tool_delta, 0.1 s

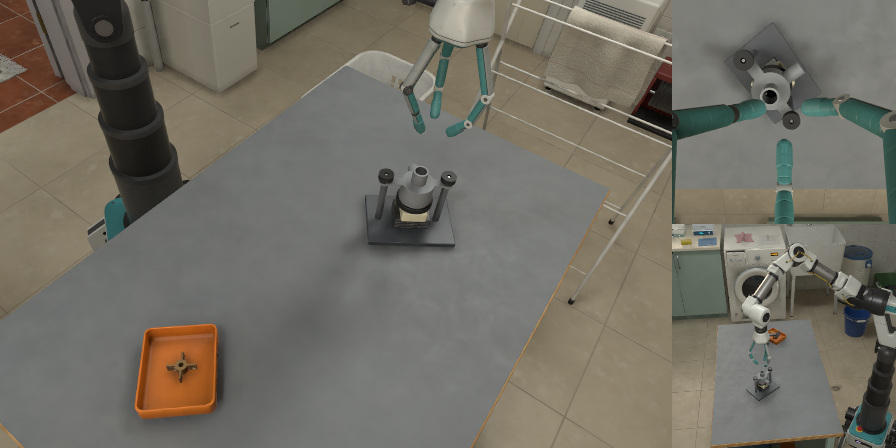R 182 491 623, 1 100 0, 91 -1 41, 36, tips 0 -25 199, 21 12 200, -21 12 200. Base. Camera 706, 5 76 65, 100 -7 0

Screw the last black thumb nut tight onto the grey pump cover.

R512487478501500500499t500500501i500500500m500500500 B500500500
